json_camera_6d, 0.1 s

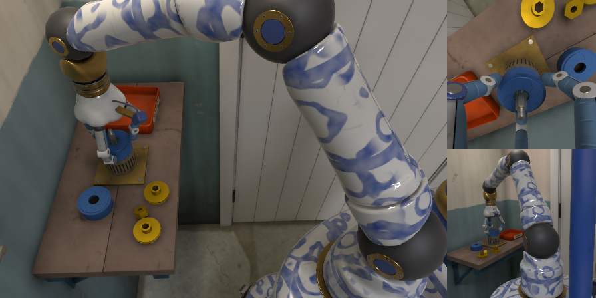R -221 -13 715, 0 63 78, -85 42 -33, 60, tips 0 -37 146, 33 19 146, -33 19 146. Base. Camera 632, 1 -62 -78
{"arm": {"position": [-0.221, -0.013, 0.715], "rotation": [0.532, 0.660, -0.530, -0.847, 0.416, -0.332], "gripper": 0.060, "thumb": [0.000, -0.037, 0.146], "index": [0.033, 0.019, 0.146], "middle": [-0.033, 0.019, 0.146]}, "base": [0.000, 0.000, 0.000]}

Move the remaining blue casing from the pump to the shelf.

{"arm": {"position": [-0.221, -0.019, 0.708], "rotation": [0.532, 0.660, -0.530, -0.847, 0.416, -0.332], "gripper": 0.045, "thumb": [0.000, -0.023, 0.142], "index": [0.015, 0.008, 0.140], "middle": [-0.014, 0.008, 0.140]}, "base": [0.000, 0.000, 0.000]}
